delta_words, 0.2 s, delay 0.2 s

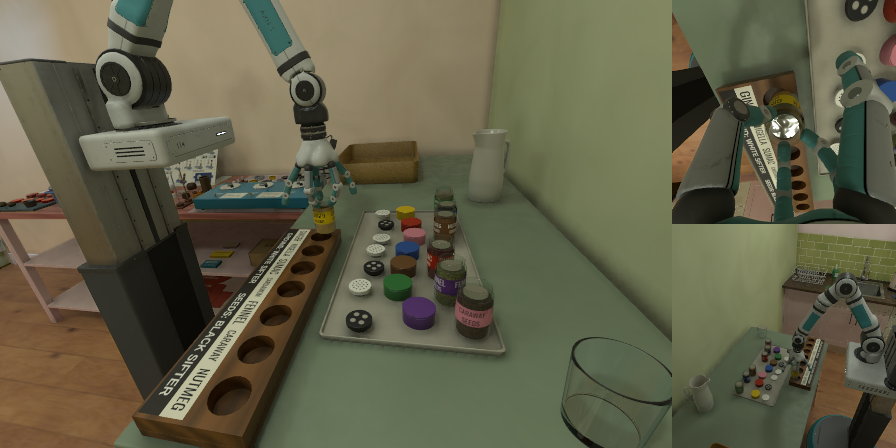R -58 246 730, 1 100 -1, 22 -1 -98, 41, tips 0 -28 146, 90 -29 145, 17 23 146, -16 23 146, -90 -29 145. Base. Camera 390, -4 40 92, 100 9 0

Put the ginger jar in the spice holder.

R left 15 down 4 away 1 cw 3 tipleft 1 close 15t500514493i500500500m492487494r507490495l500500500
